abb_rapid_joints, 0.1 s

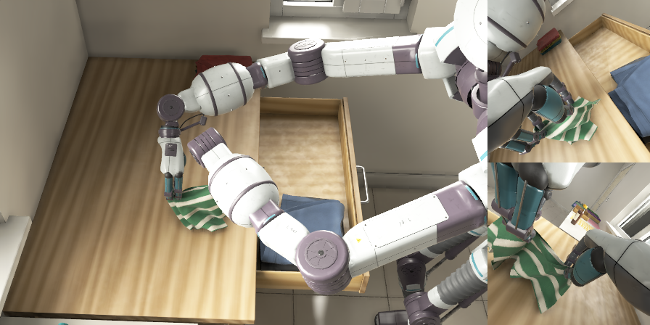R joints 87 26 -71 50 116 -67 -80, 866 -99 218, 2 20 -98, 3 98 20, 0, tips 22 52 151, 29 73 154, 5 71 153. L joints 91 20 -79 79 88 -67 -37, 734 -94 266, 0 14 -99, 2 99 14, 0, tips 23 -53 151, 30 -71 155, 6 -68 153. Torso joints 495. Base. Camera 682 1061 1618, -1 -67 -74, -100 1 1
T_ROB_R: MoveAbsJ [86.6,25.8,-70.5,50.1,116.0,-66.8,-80.1], vmax, fine, tool0;
T_ROB_R: g_MoveTo 0.0;
T_ROB_R: Set_thumb [22.3,52.0,150.9];
T_ROB_R: Set_index [28.6,72.5,154.0];
T_ROB_R: Set_middle [5.3,70.7,153.3];
T_ROB_L: MoveAbsJ [91.1,20.0,-78.5,79.3,88.0,-67.2,-37.1], vmax, fine, tool0;
T_ROB_L: g_MoveTo 0.0;
T_ROB_L: Set_thumb [23.2,-53.2,150.7];
T_ROB_L: Set_index [30.3,-71.3,154.5];
T_ROB_L: Set_middle [6.1,-67.9,152.9];
Set_torso [495.4];
Set_base [0.0,0.0,0.0];

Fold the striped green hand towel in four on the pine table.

T_ROB_R: MoveAbsJ [86.6,25.6,-70.9,50.1,115.5,-66.7,-79.8], vmax, fine, tool0;
T_ROB_R: Set_thumb [25.5,76.2,139.8];
T_ROB_R: Set_index [28.8,52.2,145.8];
T_ROB_R: Set_middle [6.3,63.0,149.6];
T_ROB_L: MoveAbsJ [90.4,20.2,-78.3,79.4,88.2,-66.6,-37.5], vmax, fine, tool0;
T_ROB_L: Set_thumb [25.4,-77.1,139.6];
T_ROB_L: Set_index [29.3,-50.6,145.6];
T_ROB_L: Set_middle [6.3,-61.5,149.6];
Set_base [0.0,-0.1,0.0];
